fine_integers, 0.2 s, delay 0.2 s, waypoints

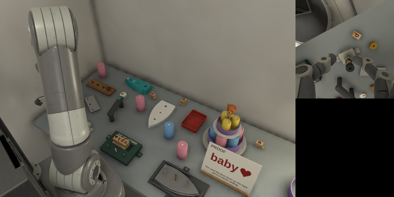R 191 389 126, 1 5 -100, 23 97 5, 36, tips 0 -31 176, 30 125 156, 0 29 178, -30 125 156. Base. Camera -18 -474 996, 43 57 -70, 77 -64 -5
19067,38919,12588,3662,31141,782,3647,0,-3121,17580,3034,12504,15647,0,2856,17798,-3034,12505,15645,0,0,0

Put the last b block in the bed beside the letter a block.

16396,43593,8357,10185,29522,798,3670,0,-3102,17566,3034,12426,15637,0,2818,17792,-3034,12427,15636,-2,0,0
